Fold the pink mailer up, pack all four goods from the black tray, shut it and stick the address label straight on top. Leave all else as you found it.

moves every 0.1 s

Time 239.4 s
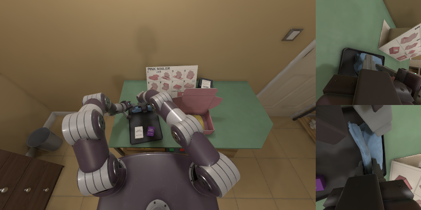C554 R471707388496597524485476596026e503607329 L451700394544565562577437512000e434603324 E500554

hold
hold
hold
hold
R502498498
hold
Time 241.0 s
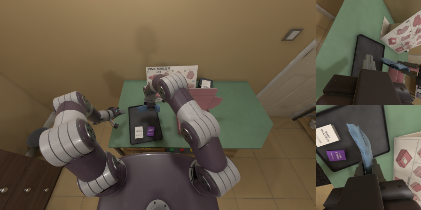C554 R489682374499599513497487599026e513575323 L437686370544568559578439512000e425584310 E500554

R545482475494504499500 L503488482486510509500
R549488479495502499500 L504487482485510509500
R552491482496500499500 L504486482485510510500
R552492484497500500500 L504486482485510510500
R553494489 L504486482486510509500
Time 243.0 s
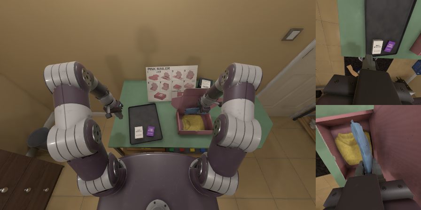C554 R572680367500598519499481598025e562564321 L440670348521597493598479501000e437558313 E500554

R500499499
R499499499
hold
hold
hold
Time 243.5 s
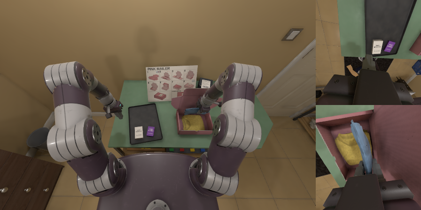C554 R571680367500598519499481598025e562564321 L440670348521597493598479501000e437558313 E500554

R499507492495500500500 L502499499500500493500
R498514485490501500500 L503498500500500486500
R498517482487501500500 L503498501500500483500
R498516483487500500500 L503498501501501483500
R499510489492500500500 L502498500501500489500
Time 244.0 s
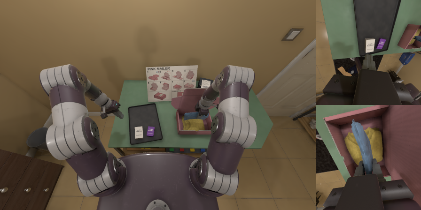C554 R571687361500600502500498600025e562569325 L441670349542591493591458500000e431562314 E500554

L501499499
R500499498
hold
R500499497499500500500
R499502485494500500500
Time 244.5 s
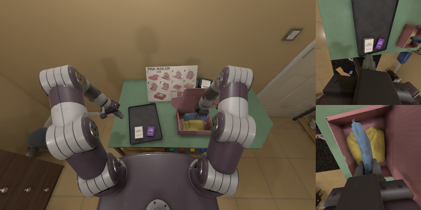C554 R571688359500600498500502600025e562570326 L441670349545589493589455500000e430563315 E500554

R498504473490500500500
R499507470489500500500
R500509474490500500500
R500511482493500500500
R500511488496500500500
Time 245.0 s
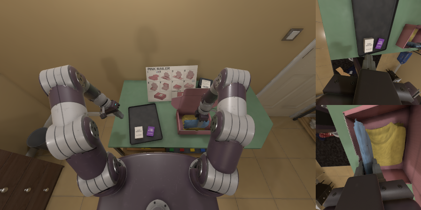C554 R570693347500598482500518598025e563573327 L441670349545589493589455500000e430563315 E500554

R500509496
R500508503501500500500
R500508510503500500500
R500508515505500500500
R500509519507500500500
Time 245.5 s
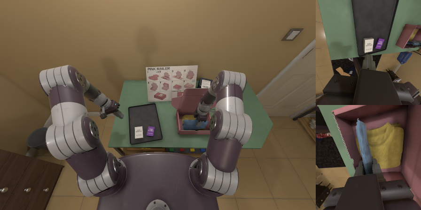C554 R570698351500599486501514599025e563578329 L441670349545589493589455500000e430563315 E500554

R500510522508500500500
R500509522508500500500
R500507519507500500500
R500503511
R500500503502500500500
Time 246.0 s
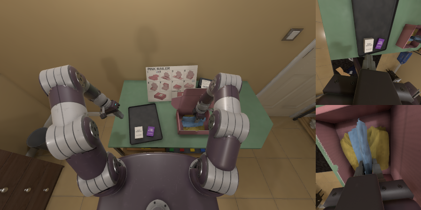C554 R570702360500600496500504600025e563582331 L441670349545589493589455500000e430563315 E500554

hold
hold
R501500498499500499540
R501500496498499499540
R500499494498499500540
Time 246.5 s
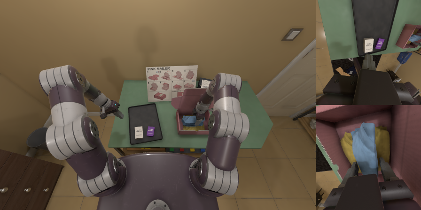C554 R570702360500600495500505600064e563583331 L441670349545589493589455500000e430563315 E500554

R500498493498500500530
R500497495
R500496500501500500500
R500494505504500500500
R500490508506500500500
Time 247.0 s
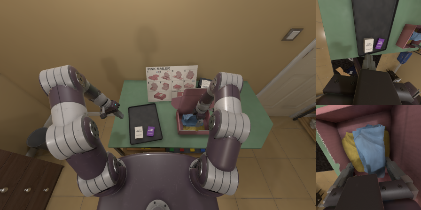C554 R570700360500600497500503600094e563581331 L441670349545589493589455500000e430563315 E500554

R499479506506500500500
R498468500504500500500
R493465490502500500500
R489469485502500500500
R492482489
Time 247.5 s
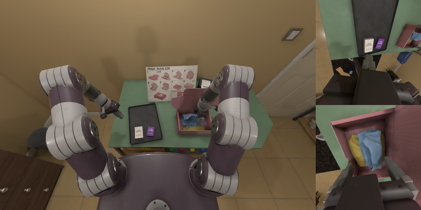C554 R567685357501600504500496600094e560567324 L441670349545589493589455500000e430563315 E500554

R497494495
hold
hold
R500504503506500500486
R501509507511500499500
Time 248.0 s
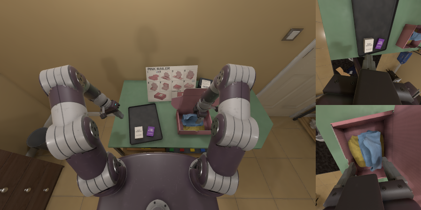C554 R567685357501600507500493600080e559566322 L441670349545589493589455500000e430563315 E500554

R502511508513501497500
R503512508512501496500
R502512508511501497500e498513500 Le500501502
R501513508509500498500
R501513507508500498500
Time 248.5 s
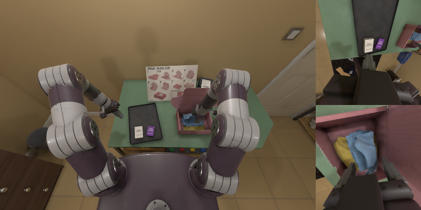C554 R568692363506596528500472596080e559571323 L441669349545589493589455500000e430562315 E500554

R500512506507500499500
R500507503
R500502501502500500500
hold
hold
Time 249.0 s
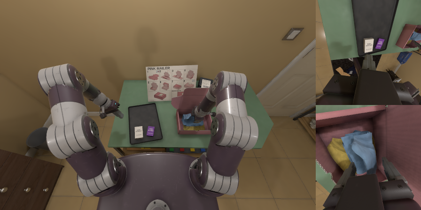C554 R568695364507594533500467595080e559575324 L441669349545589493589455500000e430562315 E500554

R501499499500500500460
R501499499500501500460
R500499499500501500460
R500500498500500500460
hold
